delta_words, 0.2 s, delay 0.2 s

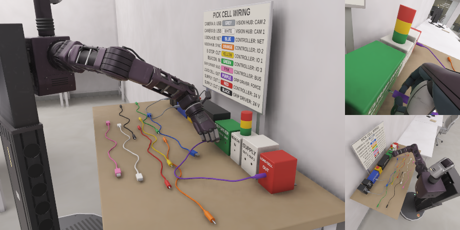R 139 382 896, 36 93 11, 30 0 -95, 3, tips 16 25 91, 16 44 93, 6 38 52, -8 34 48, -18 34 44. Base. Camera 417, -1 30 95, 100 2 0

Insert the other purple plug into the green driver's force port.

R right 4 down 1 away 4 cw 1 close 3t500514493i503486490m500500500r500501499l500501499 B500500500
